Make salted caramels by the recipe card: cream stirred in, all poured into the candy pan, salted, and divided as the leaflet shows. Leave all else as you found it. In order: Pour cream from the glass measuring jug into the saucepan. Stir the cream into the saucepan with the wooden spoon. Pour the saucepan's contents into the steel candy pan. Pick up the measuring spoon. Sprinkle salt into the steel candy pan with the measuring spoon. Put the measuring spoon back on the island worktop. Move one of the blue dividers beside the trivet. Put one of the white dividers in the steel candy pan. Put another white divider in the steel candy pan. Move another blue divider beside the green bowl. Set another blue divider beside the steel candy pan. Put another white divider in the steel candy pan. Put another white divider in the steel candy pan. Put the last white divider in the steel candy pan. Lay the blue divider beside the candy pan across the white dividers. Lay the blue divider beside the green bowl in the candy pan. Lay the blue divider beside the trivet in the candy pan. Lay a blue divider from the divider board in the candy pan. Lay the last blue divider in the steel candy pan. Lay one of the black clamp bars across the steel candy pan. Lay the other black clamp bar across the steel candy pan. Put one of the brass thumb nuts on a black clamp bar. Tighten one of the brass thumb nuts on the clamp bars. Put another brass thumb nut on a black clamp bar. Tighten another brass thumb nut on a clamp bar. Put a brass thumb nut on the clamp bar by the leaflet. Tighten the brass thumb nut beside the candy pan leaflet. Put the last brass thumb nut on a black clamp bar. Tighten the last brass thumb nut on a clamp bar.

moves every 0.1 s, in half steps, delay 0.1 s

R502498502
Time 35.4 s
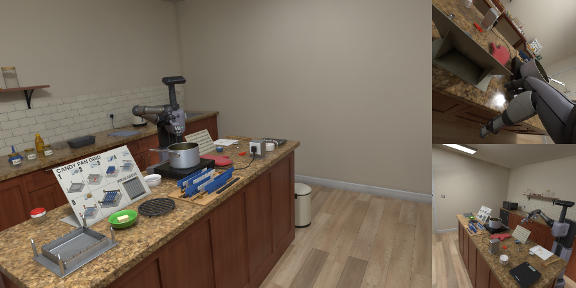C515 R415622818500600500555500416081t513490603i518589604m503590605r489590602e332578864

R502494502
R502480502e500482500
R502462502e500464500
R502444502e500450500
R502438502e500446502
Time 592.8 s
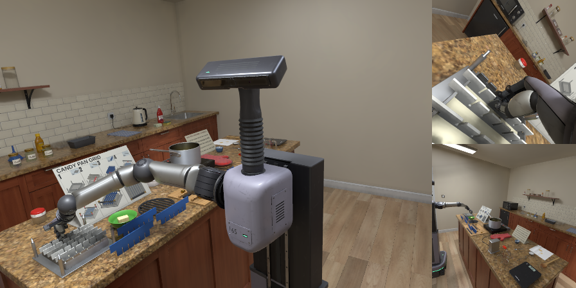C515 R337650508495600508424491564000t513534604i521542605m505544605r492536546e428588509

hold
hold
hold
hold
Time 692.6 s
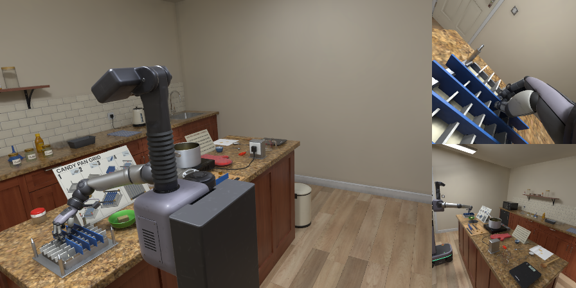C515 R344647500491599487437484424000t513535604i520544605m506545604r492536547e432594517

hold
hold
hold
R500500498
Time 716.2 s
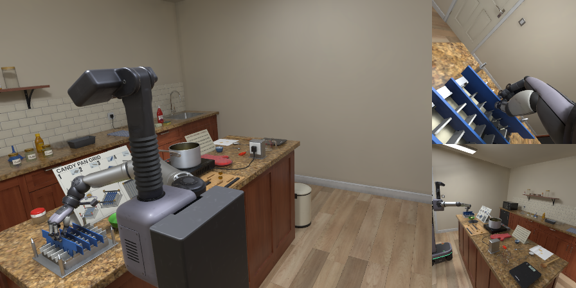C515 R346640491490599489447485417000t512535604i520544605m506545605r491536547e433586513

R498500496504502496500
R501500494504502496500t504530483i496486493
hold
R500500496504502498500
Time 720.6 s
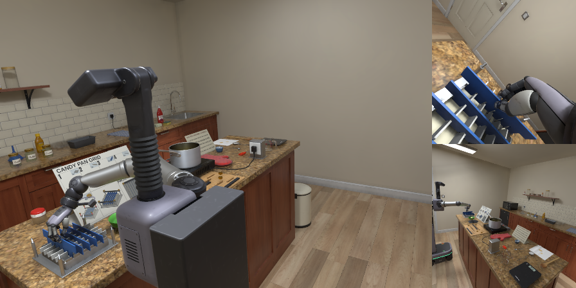C515 R347641490493600494444491418000t513535604i520544605m506545605r491536547e433583512

R500498498500502500500
R500498498500502498500
R500498498498504498500
R500498498498504498500
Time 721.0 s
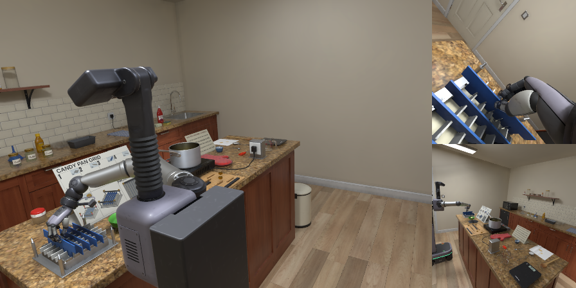C515 R346641490493600494444491418000t513535604i520544605m506545605r491536547e433583512

R500500500498504498500
R500500500498504498500
R498500498498504498500
R498498498498504498500
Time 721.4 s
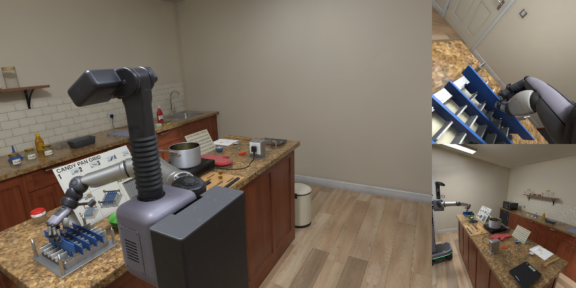C515 R346641490494600493441491419000t513535604i520544605m506545605r491536547e432584512

R498498498500504498500
R500498500500504498500
R500498500498506498500
R500498498500504500500
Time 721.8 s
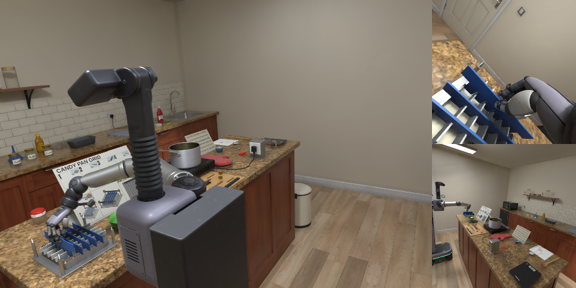C515 R346641490496600492439491421000t513535604i520544605m506545605r491536547e432583512

R502498496502502504500
R505500494504500504500
R505504494504500504500
R502508496
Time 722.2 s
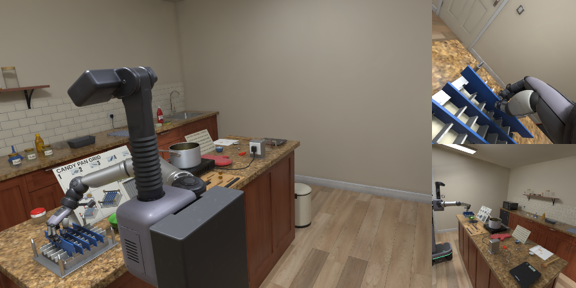C515 R346641490494600493438491422000t513535604i520544605m506545605r491536547e433583513

R500508496
R500508498500500498500
R500510500498500496500
R498514500
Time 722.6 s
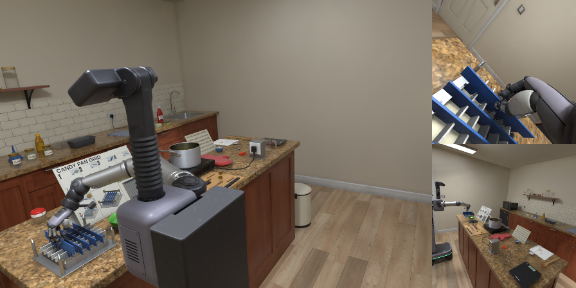C515 R346642490493600494438491422000t513535604i520544605m506545605r491536547e433583513

R500500498500500500500
R500500498500500500500
R500500498
hold
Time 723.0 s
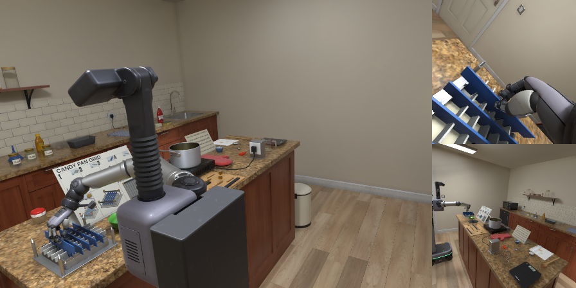C515 R346642490494600493438491422000t513535604i520544605m506545605r491536547e433583513

hold
hold
hold
hold
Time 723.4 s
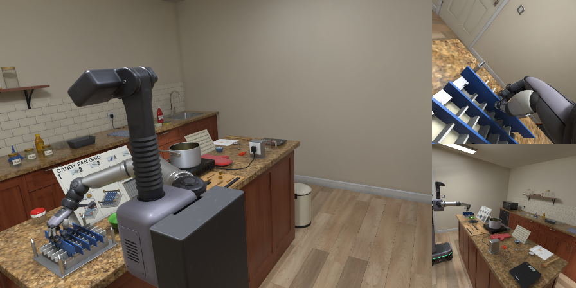C515 R346642490494600493438491422000t513535604i520544605m506545605r491536547e433583513

hold
hold
hold
R502496496500500498500
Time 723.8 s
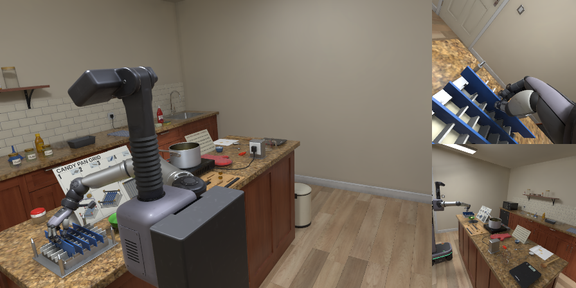C515 R346642490494600493438491422000t513535604i520544605m506545605r491536547e433583513

R502492496
hold
hold
hold
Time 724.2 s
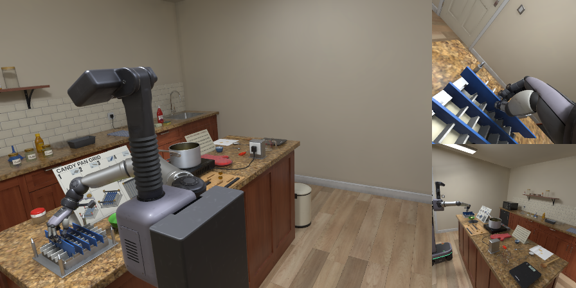C515 R346642490495600493438491422000t513535604i520544605m506545605r491536547e433583512

hold
R500496498
hold
hold
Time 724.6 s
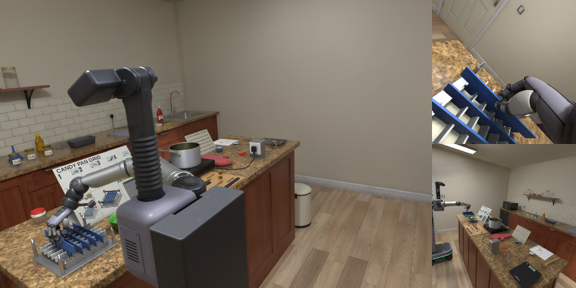C515 R346642490495600493438491422000t513535604i520544605m506545605r491536547e433583512

hold
hold
hold
hold
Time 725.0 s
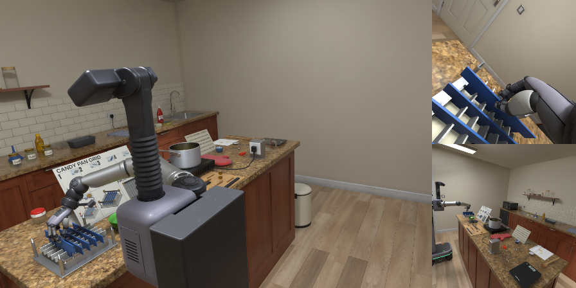C515 R346641490495600493438491422000t513535604i520544605m506545605r491536547e433583512

hold
hold
hold
hold
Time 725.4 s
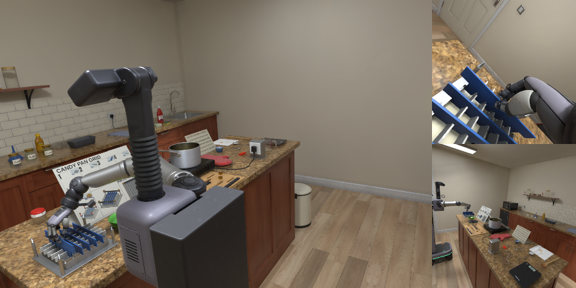C515 R346641490495600493438491422000t513535604i520544605m506545605r491536547e433583512

hold
Rt505531482i496485492
hold
hold
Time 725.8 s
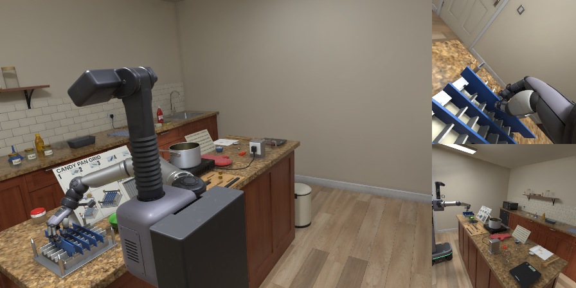C515 R346641490495600493438491422000t513535604i520544605m506545605r491536547e433583512

hold
R500498496502500498500
hold
R498498496504500496500
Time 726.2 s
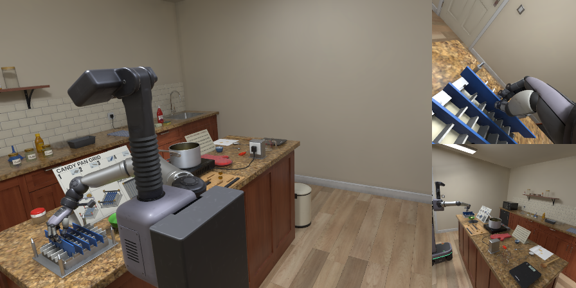C515 R346641490495600493438491422000t513535604i521544605m506545605r491536547e433583512

R498498498504498496500
R498496498504498496500
R498498496
R501498494504500500500
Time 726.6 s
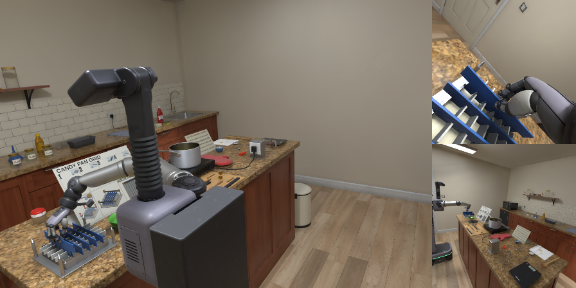C515 R346641490497600495439495421000t513535604i521544605m506545605r491536547e431582511

R503500494506500505500
R504502496
R502506496
R500508498
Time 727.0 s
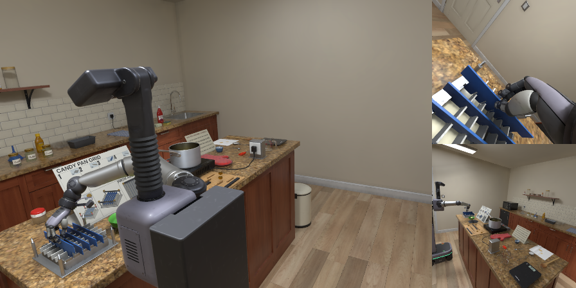C515 R346642490496600498439496421000t513535604i521544605m506545605r491536547e432581511

R500510498
R500510498498500498500
R500512498498500496500
R498500498500500500500
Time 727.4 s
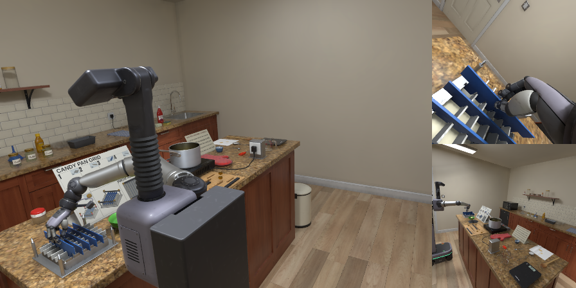C515 R346642490495600498439495421000t513535604i521544605m506545605r491536547e432582511

R500500498500500500500
hold
hold
hold
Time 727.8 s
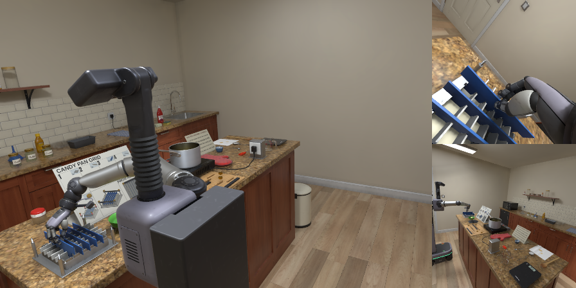C515 R346643490496600497439495421000t513535604i521544605m506545605r491536547e432582511

hold
hold
hold
hold
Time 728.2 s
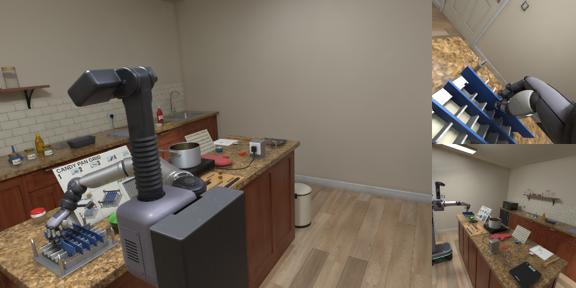C515 R346643490496600497439495421000t513535604i521544605m506545605r491536547e432582511

hold
hold
R502492496500498498500
R502486496
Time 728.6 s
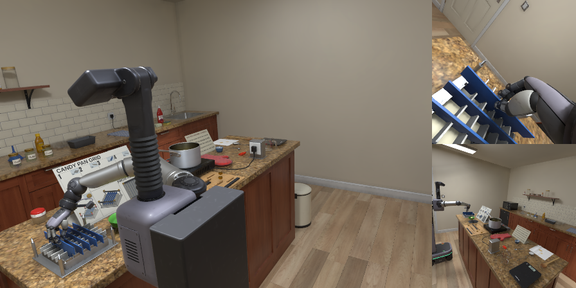C515 R346643490496600497438495421000t513535604i521544605m506545605r491536547e432582511

R502486496
hold
hold
hold
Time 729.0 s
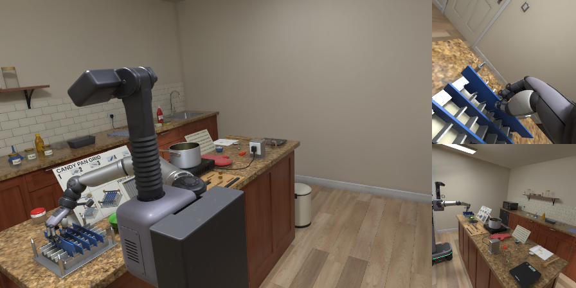C515 R346641489497600497439496421000t513535604i521544605m506545605r491536547e431581511

hold
hold
hold
hold
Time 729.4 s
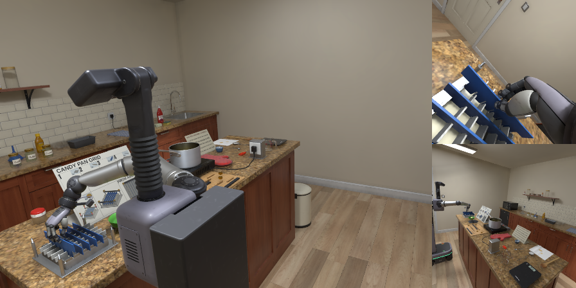C515 R346641489497600497439496421000t513535604i521544605m506545605r491536547e431581511

hold
hold
hold
hold
